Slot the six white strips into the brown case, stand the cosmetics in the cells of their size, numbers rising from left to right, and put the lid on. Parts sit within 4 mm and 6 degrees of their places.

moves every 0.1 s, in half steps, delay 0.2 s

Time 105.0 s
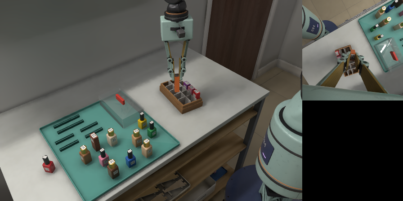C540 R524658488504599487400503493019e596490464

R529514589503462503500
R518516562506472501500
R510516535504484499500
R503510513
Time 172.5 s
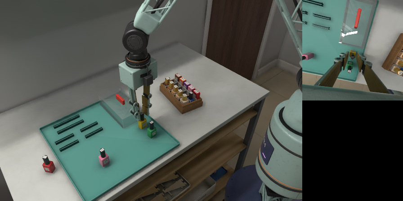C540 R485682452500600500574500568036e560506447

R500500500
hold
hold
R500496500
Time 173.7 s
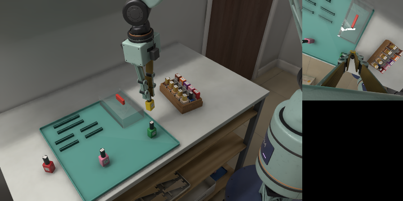C540 R495661461508600498552498586017e573498450

R580494572492436490500
R580500572492434490500
R581502574490434489500
R578506571492438492500
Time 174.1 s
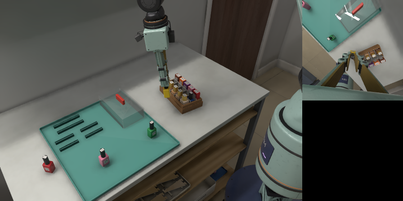C540 R510658475514599495512503599017e582494457

R573508566493442496500
R557512548496456499500
R534514530498472500500
R515510514501484496500
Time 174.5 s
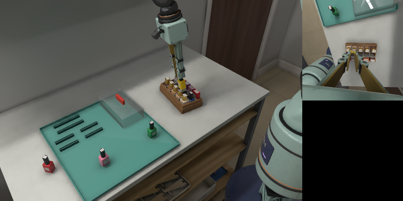C540 R528659491519598495462512592017e588493464

R507504506
hold
R500500500
hold
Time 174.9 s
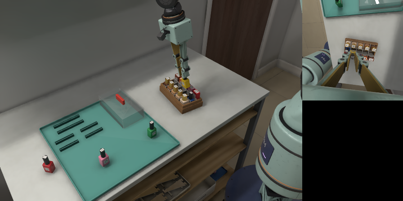C540 R531661494521598496454513588017e589493466

R500516500
R502534500
R504538501
R504530499500502502500
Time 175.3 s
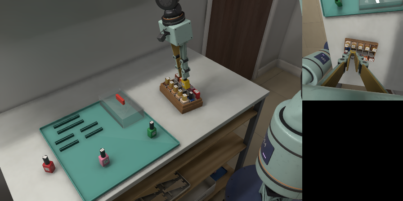C540 R531663494521598496454513588017e588493466

R502520499
R500512500
R496506501
R493504503
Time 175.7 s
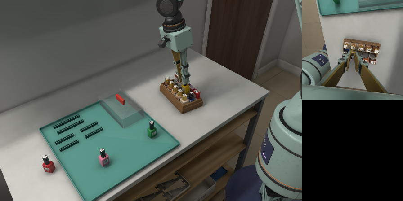C540 R532669494520598496454513588017e584495468

R496506501500500502500
R504510499501500506500
R515520497504500517500
R524530495506500528500
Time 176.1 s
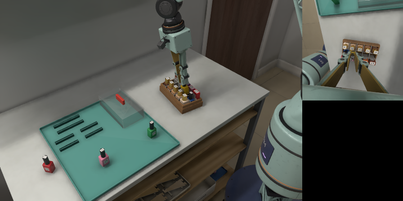C540 R531671494520598496454513588017e583496469

R524534495506500528500
R515538497504500519500
R504534499
R500526500500500500500
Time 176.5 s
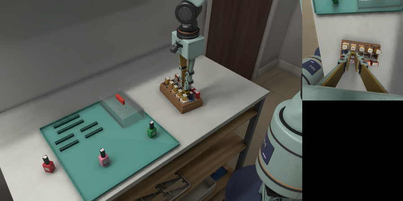C540 R535677493503600499453502588017e590493468

R500514500
hold
hold
hold
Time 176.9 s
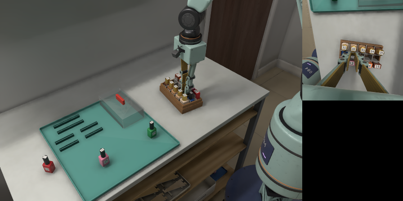C540 R536683493500600500453500588017e587494469

R500502500500500500510
R500502500500500500508
hold
hold
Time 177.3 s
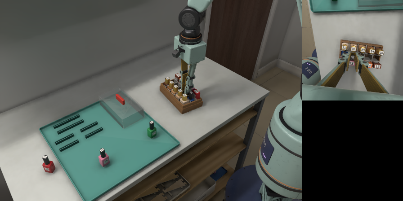C540 R536683493500600500453500588020e587494470

R500494498
R500470498
R497448497
R480450487500496500500
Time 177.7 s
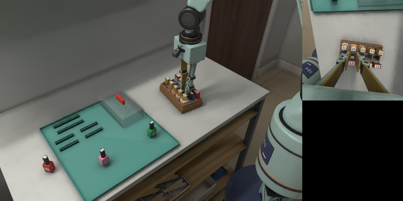C540 R536682493500600500453500588025e587494469

R457470472500492498511
R427486450500488498500
R405496433500484500500
R394502426498482501500
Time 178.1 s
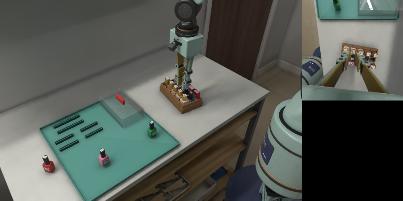C540 R531673490500600500450500587025e593491464

R391502423498480501500
R391502423498480501500
R389502421495482503500
R391502423495482505500
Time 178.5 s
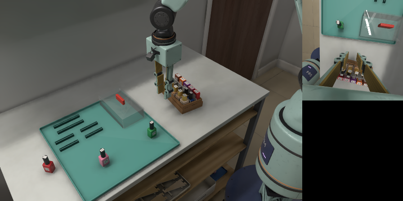C540 R509672475501600502439500579036e580495456

R391502423497480505500
R391502423497480505500
R389502423495482503500
R389502423495482503500
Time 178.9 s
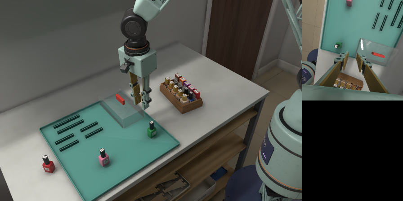C540 R485672458502600502429500570036e565502448

R388502425497482505500
R390502425497480505500
R391502423497480505500
R389504423497482505500
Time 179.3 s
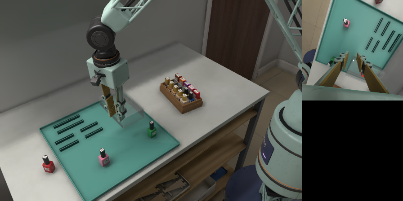C540 R458672439502600501418501558036e551512440

R388502425497482505500
R388504425497480505500
R390504425499480506500
R389506423499482506500
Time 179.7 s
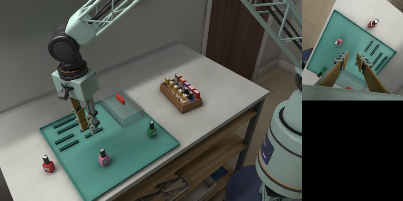C540 R435672422502600501411502545036e536525431

R392508426497482505500
R404512435497484505500
R420514446499486506500
R443518462499490506500
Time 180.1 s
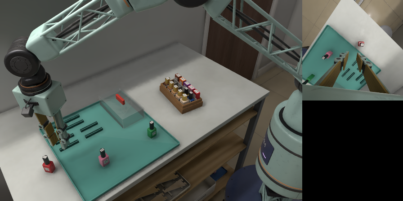C540 R414672407502600501406502534036e521543422

R466518480
R483510494497498505500
hold
hold
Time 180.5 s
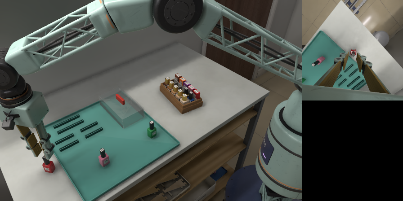C540 R401676398501600501404501527036e512557417

hold
R500526500
R500548500
R500544500
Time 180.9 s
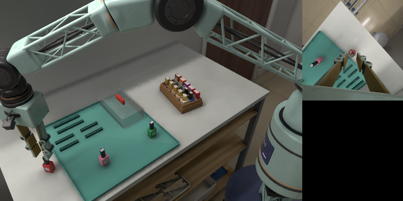C540 R401676398500600500404500526036e512557417

R500516500500498500475
R500500500
hold
hold
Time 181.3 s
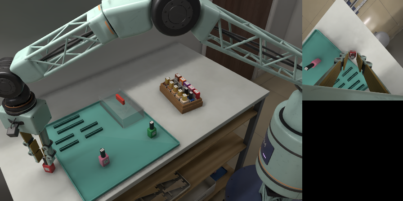C540 R401683398500600500403500526036e511560417

hold
hold
R500496500
R500474500500502498500
R505448505499502496490
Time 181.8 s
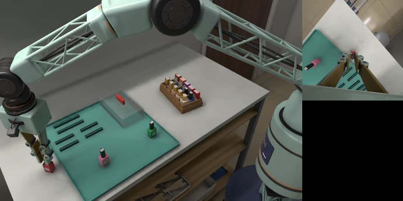C540 R401684398500600500403500526017e511559417

R521420517499504496500
R541406534499508496500
R567414555499512494500
R584438571500514492500
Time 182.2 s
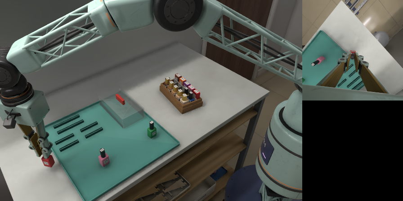C540 R403673399502600500404502527017e513555418

R595462578500516492500
R602476583500518490500
R604488584502520490500
R602496583502520490500
